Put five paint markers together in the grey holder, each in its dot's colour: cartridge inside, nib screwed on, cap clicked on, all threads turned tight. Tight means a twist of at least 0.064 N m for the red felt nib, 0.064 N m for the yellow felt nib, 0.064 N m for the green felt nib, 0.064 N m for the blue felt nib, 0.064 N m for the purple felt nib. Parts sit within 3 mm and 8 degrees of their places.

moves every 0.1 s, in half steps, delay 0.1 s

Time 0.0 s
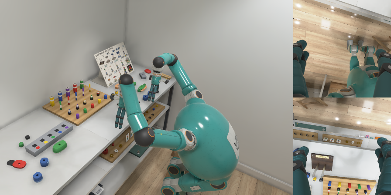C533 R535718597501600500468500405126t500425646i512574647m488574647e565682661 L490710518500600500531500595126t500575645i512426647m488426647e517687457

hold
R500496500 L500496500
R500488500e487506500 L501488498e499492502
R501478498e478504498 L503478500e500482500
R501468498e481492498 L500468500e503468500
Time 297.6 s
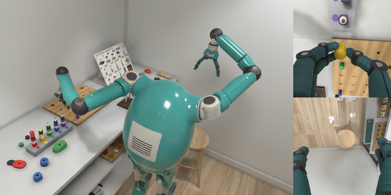C533 R613666595500600500415500553126t500425646i512574647m488574647e661642550 L392734563504600499413504550012t500515645i512486646m488485646e435691508

L447482412498500499500t500482492i500513495m500516493e515504484
L449484410t500483493i500512496m500515494e512502489
L447488409t500481491i500514494m500517493e508500493
L447492409498500499500t500479490i500516494m500519492e502498497
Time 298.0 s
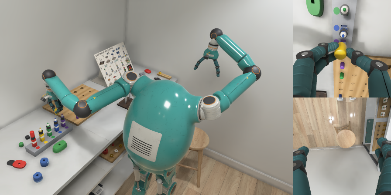C533 R613666595500600499415500553126t500425646i512574647m488574647e661642550 L382731545505600499413505550012t500514645i512486646m488485646e438692505

L447496412t500476487i500518492m500521490e496496502
L448504415t500476488e493496505
L453516424e492496507
L470526448m500521491e495502506
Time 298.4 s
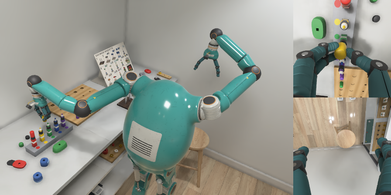C533 R613666595500600500415500553126t500425646i512574647m488574647e661642550 L371732526506600499413506549011t500514645i512486646m488485646e437691506

L483530473e499508504
L492520491t500479490i500515494m500519492
Lt500484493i500511496m500515494
hold
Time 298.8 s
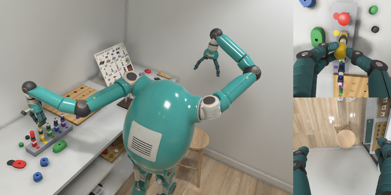C533 R613666595500600500415500553126t500425646i512574647m488574647e661642550 L369736522506600498413506550012t500514645i512486646m488485646e436692507

hold
L497504500i500512495
L497510500499500502500
L499516502
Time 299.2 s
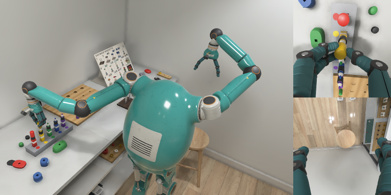C533 R613666595500600500415500553126t500425646i512574647m488574647e661642550 L368737522505600498413506550012t500515645i512486646m488485646e437692507

L499520502
L500522500
L500522500
L500520500
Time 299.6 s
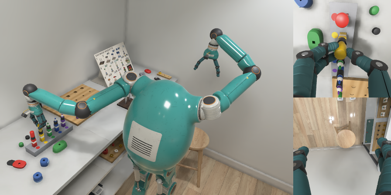C533 R613666595500600500415500553126t500425646i512574647m488574647e661642550 L368742523505600497413506550012t500515645i512486646m488485646e437694507

L500516500
L500514500
L500514500
L500514500t500482492i500513495m500516493
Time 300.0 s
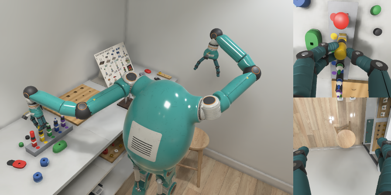C533 R613666595500600499415500553126t500425646i512574647m488574647e661642550 L368744523505600497413505550012t500514645i512486646m488485646e437696507

L500516500t500480490i500514494m500518492
L500516500t500478489i500516493m500520491
Lt500477488i500517492m500521491
L501508498
L501498498i500517493
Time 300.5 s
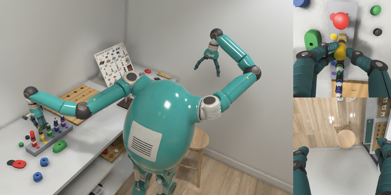C533 R614666595500600500415500553126t500425646i512574647m488574647e661642550 L368744523505600497413505550011t500514644i512486645m488485646e437696507

L500494500
L500490500
L500490500t500483492i500513495m500517493
Lt500485494i500512496m500516494
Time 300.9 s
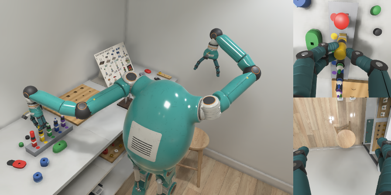C533 R613666595500600500415500553126t500425646i512574647m488574647e661642550 L368743522505600497413506550011t500514644i512486646m488485646e437695507

hold
Lt500484493i500512495
hold
Lt500485494i500510496m500514495
L500504500t500489496i500508497m500511496
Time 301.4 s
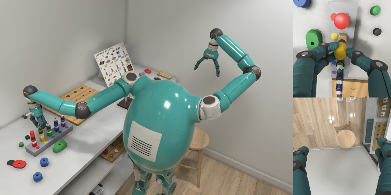C533 R613666595500600499415500553126t500425646i512574647m488574647e661642550 L368743522505600497413506550012t500515645i512486646m488485646e437695507

L500510500t500491497i500506498m500509497
Lt500492497i500505498m500508497
Lt500493497i500504498m500507497
hold
Lt500495498i500503499m500507498
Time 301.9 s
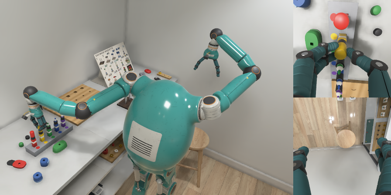C533 R613666595500600500415500553126t500425646i512574647m488574647e661642550 L368744522505600497413506550014t500516645i512485646m488484647e437695507

Lt500496499i500502500m500505499
Lt500499500i500501500m500502500
L500500500t500501500i500499500m500499500
Lt500502500i500498500m500498500e499508502
L500498500t500503500i500497500m500497500
L500490500t500504500i500496500m500496500
L502478501t500506500i500493500m500494499
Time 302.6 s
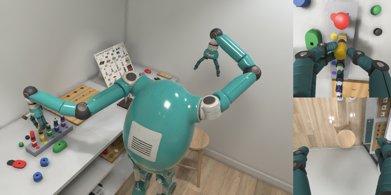C533 R613666595500600500415500553126t500425646i512574647m488574647e661642550 L368744522505600497413506550019t500518645i512483646m488482647e437696507

L507462513i500495500
L516450525m500497500
L529454551
L545468575e506510499
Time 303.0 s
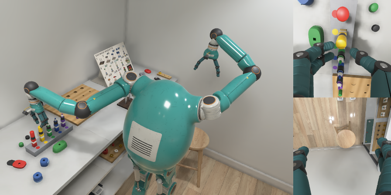C533 R613666595500600499415500553126t500425646i512574647m488574647e661642550 L371735527505600497413505549029t500524645i512477646m488477646e437692506

L553488588502500501500e503526505
L553502594e501532511
L555512595e496534515
L555520595500500500500e494536521
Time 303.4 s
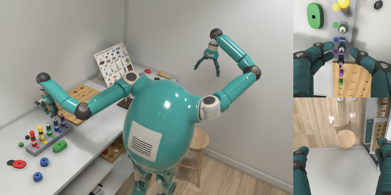C533 R613666595500600499415500553126t500425646i512574647m488574647e661642550 L382733547503600498413504550030t500524645i512477646m488477647e438699508

L553524594502500501500e491522518
L553526594502500501500e488508518
L555528592e483516528
L553530591502500501500e481524536
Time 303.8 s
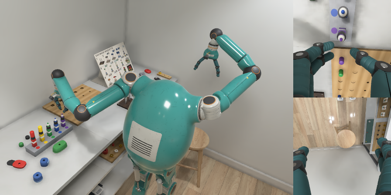C533 R613666595500600500415500553126t500425646i512574647m488574647e661642550 L394738567502600498413503549030t500524645i512477646m488477647e435703513

L552532592e477508535
L551534590502500501500e475506541
L551538587e479524549
L550544585e482538558
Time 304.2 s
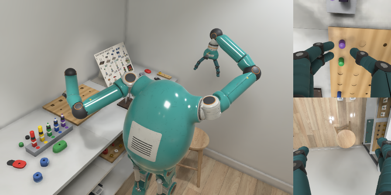C533 R613666595500600499415500553126t500425646i512574647m488574647e661642550 L406746588501600499413501549030t500524645i512477646m488477647e430706522

L545554579502500501500e483524553
L538558568e484510543
L526552544e493512528
L514542521
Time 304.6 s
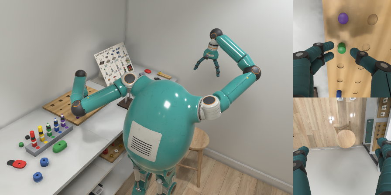C533 R613666595500600500415500553126t500425646i512574647m488574647e661642550 L415758604500600499413501550030t500524645i512477646m488477647e426710532

L505524507
hold
L500502500
hold
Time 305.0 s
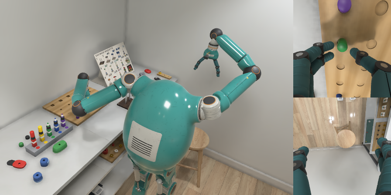C533 R613666595500600500415500553126t500425646i512574647m488574647e661642550 L416762606500600500413500550030t500524645i512477646m488477647e427712533

L498502499
L497512500
L494524501
L497526500
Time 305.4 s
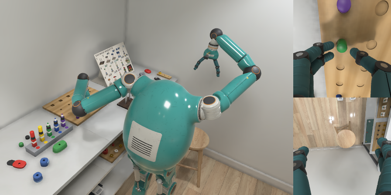C533 R613666595500600500415500553126t500425646i512574647m488574647e661642550 L416764606500600500413500550030t500524645i512477646m488477647e427713533

L500524500
L500514500
L500504500
hold
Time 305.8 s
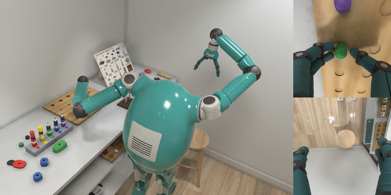C533 R613666595500600500415500553126t500425646i512574647m488574647e661642550 L415768606500600500413500550030t500524645i512477646m488477647e428714533

hold
L501502498t500495500i500504500m500506500
L503502500
Lt500495500i500504500m500506500
Lt500495500i500504500m500506500
Lt500495500i500504500m500506500
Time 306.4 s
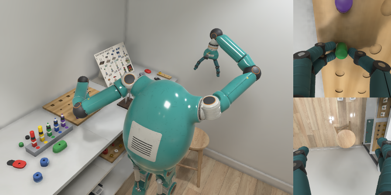C533 R613666595500600500415500553126t500425646i512574647m488574647e661642550 L416768606500600500413500550020t500519645i512481646m488482647e428714533

L500498500t500495500i500504500m500506500
L498484499t500500499i500502500m500501499
L497464495t500490496i500507498m500508497
L491440483t500480490i500514494m500515493
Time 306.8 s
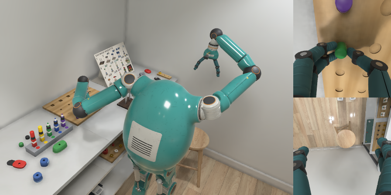C533 R613666595500600499415500553126t500425646i512574647m488574647e661642550 L416766606500600500413500550016t500517646i512483647m488485647e427713532

L483426466t500473486i500519491m500521490
L471426446498500499500t500476487i500519491m500520491
L461432433i500520492
L456442424498500499500e515464448
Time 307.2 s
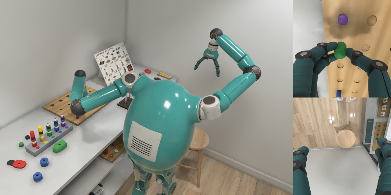C533 R613666595500600499415500553126t500425646i512574647m488574647e661642550 L411750597500600499413501549011t500514644i512484646m488487646e427703524

L454450420t500477488
L452458416497500498500
L450462415
L452466413498500499500
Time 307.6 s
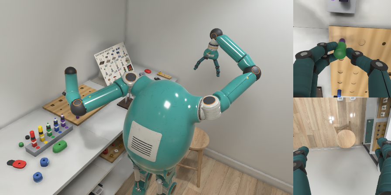C533 R613666595500600499415500553126t500425646i512574647m488574647e661642550 L400740578502600498413502549011t500514644i512484646m488487646e432695513

L450468412498500499500e521474463
L449470410498500499500e518486474
L449474410498500499500e515496481
L449478410498500499500e513500487
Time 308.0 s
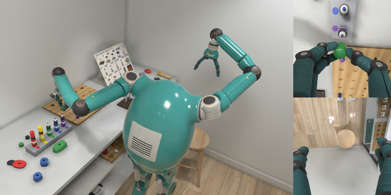C533 R613666595500600499415500553126t500425646i512574647m488574647e661642550 L388732556503600497413504549011t500514644i512484646m488487646e437691506

L449486413498500499500e508500493
L452500419e507500495
L459516429e504502495
L473528453497500500500e504508498
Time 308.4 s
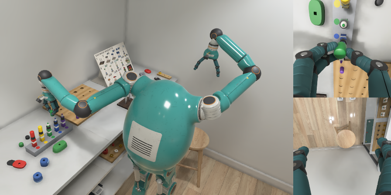C533 R613666595500600499415500553126t500425646i512574647m488574647e661642550 L379731540504600497413505549011t500514644i512484646m488487646e438691505

L486532476e503514500
L495520493t500477489i500521491
L500508500
hold
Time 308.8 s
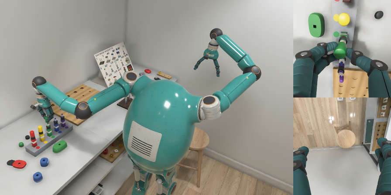C533 R613666595500600500415500553126t500425646i512574647m488574647e661642550 L376736535504600496413506549011t500514644i512484646m488487646e438693505

hold
L499506502502500497500
L496510502507500495500
L496516502
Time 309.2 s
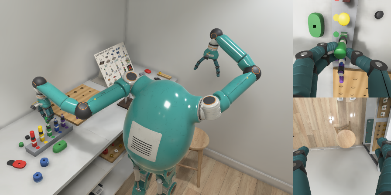C533 R613666595500600499415500553126t500425646i512574647m488574647e661642550 L376737535506600497413506549011t500514645i512484646m488487646e438694505

L499520502
L500522500
L500522500
L500520500
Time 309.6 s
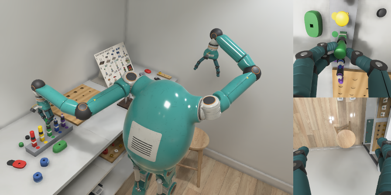C533 R613666595500600500415500553126t500425646i512574647m488574647e661642550 L375741535506600499413506550011t500514645i512484646m488487646e438696506

L500516500
L500512500
L500512500
L500512500
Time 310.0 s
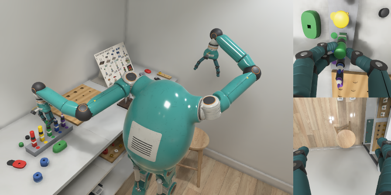C533 R613666595500600500415500553126t500425646i512574647m488574647e661642550 L375744535506600499413506550011t500514644i512484646m488487646e439697506

L500514500
L500514500
hold
L501506498
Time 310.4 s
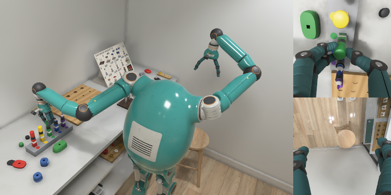C533 R614666595500600500415500553126t500425646i512574647m488574647e661642550 L375745535506600498413506550011t500514644i512484646m488487646e439698506

L501498498
L500492500
L500488500
L500490500
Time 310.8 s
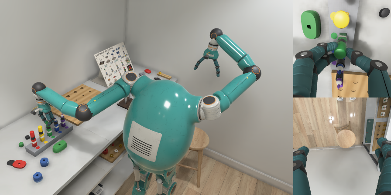C533 R613666595500600500415500553126t500425646i512574647m488574647e661642550 L375744535506600499413506549011t500514645i512484646m488487646e439696506

hold
hold
hold
L500504500t500482492i500517493m500515494
L500510500t500486494i500514494m500512496
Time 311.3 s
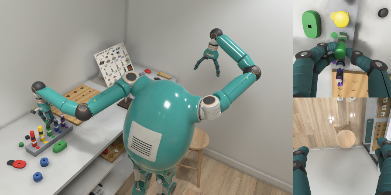C533 R613666595500600499415500553126t500425646i512574647m488574647e661642550 L375743535506600499413506550011t500514645i512484646m488487646e439696506

Lt500488495i500512495m500510496
Lt500490496i500510496m500509497
Lt500491497m500508497
Lt500492497i500509496m500507497
Lt500494498i500506498m500505499
Lt500498499i500502499m500502499
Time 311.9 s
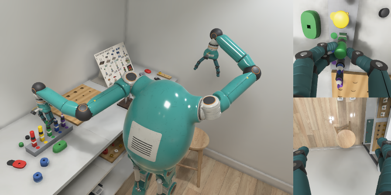C533 R613666595500600500415500553126t500425646i512574647m488574647e661642550 L375744535506600499413506550014t500516645i512483646m488486647e439697506

L500498500t500500499i500499500m500499500
Lt500502500i500498500m500498500
L500498500t500503500i500497500m500497500
L500490500t500504500i500496500m500496500e498502503
L502478501t500506500i500493500m500491499
L505464509t500505500i500496500m500493500
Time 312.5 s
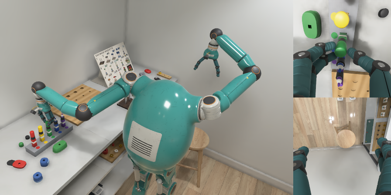C533 R613666595500600499415500553126t500425646i512574647m488574647e661642550 L375742535506600499413506549023t500520645i512479646m488481647e439697506

L511454519i500498500
L523464539m500499500
L535480561t500501500
L546498577500500500500e496522512
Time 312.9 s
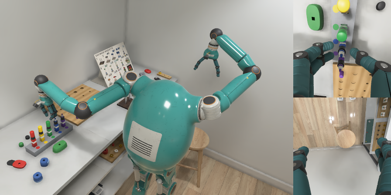C533 R613666595500600500415500553126t500425646i512574647m488574647e661642550 L380734544506600499413506549030t500524645i512476646m488477647e438694506

L550512585e492532519
L551516590500500500500e490532525
L553516591e488530528
L553516591502500501500e484524530
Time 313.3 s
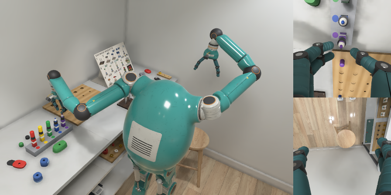C533 R613666595500600499415500553126t500425646i512574647m488574647e661642550 L392737563505600498413505550030t500524645i512476646m488477647e436701511

L553516591e478502528
L551516590502500501500e474498533
L551514590e474510546
L553514591502500501500e472516554
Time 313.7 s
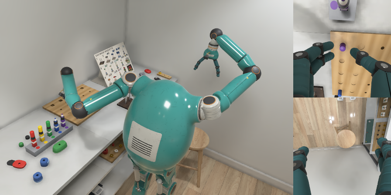C533 R613666595500600500415500553126t500425646i512574647m488574647e661642550 L403741584504600499413504550030t500524645i512476646m488477647e430702519

L553516591e466494555
L553516591e465490559
L551516590502500501500e471506572
L553516591e476512575
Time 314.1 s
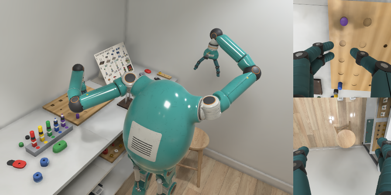C533 R613666595500600499415500553126t500425646i512574647m488574647e661642550 L415744604503600499413503550030t500524645i512476646m488477647e423703533

L552516592502500501500e472488577
L551518590500500503500e475486583
L551520590
L551520590e486490591
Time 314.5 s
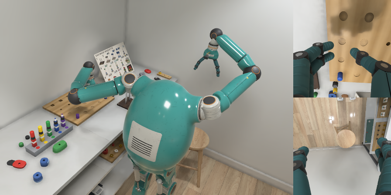C533 R613666595500600499415500553126t500425646i512574647m488574647e661642550 L426749624501600499413501550030t500524645i512476646m488477647e418702552

L551520590502500501500e489478591
L551524590e498488593
L551526590
L548530584
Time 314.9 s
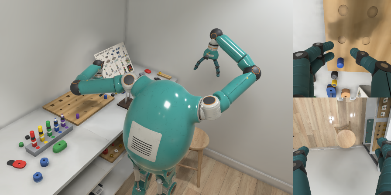C533 R613666595500600500415500553126t500425646i512574647m488574647e661642550 L438754644501600499413501550030t500524645i512476646m488477647e417699573

L543534575502500501500
L530534552
L518530529
L508518512
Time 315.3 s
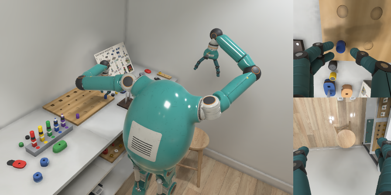C533 R613666595500600500415500553126t500425646i512574647m488574647e661642550 L445761656500600499413500550030t500524645i512476646m488477647e421700586

hold
hold
hold
L500514500
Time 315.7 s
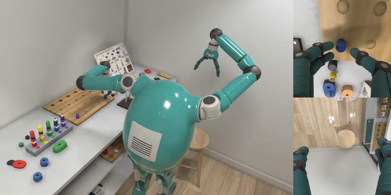C533 R613666595500600500415500553126t500425646i512574647m488574647e661642550 L445762656500600500413500550030t500524645i512476646m488477647e421701586

L502526501
L502530501
L500526500
L500516500
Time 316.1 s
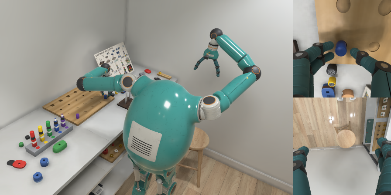C533 R613666595500600499415500553126t500425646i512574647m488574647e661642550 L445768656500600500413500550030t500524645i512476646m488477647e422703586

L500504500
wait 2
Lt500496500i500504500m500504500
L501502498t500495500m500505500
Li500504500
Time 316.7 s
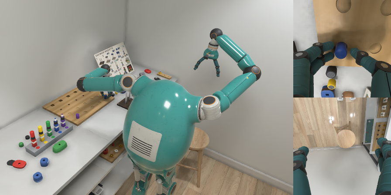C533 R613666595500600500415500553126t500425646i512574647m488574647e661642550 L445768657500600500413500550027t500522645i512478646m488479647e422704586

Lt500495500i500504500m500505500
Lt500495500i500504500m500505500
L500498500t500495500i500504500m500505500
L497486498t500501500i500504500m500501500
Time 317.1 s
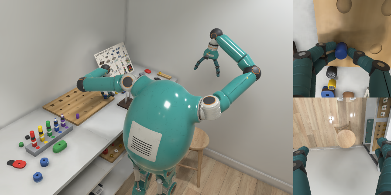C533 R613666595500600500415500553126t500425646i512574647m488574647e661642550 L445769656500600500413500550017t500517646i512483646m488484647e422704586

L493474489t500501500i500505500
L482464468t500494498i500503499m500505498
L470462445t500482493i500509496m500512495
L459462426t500475488i500514493m500518492
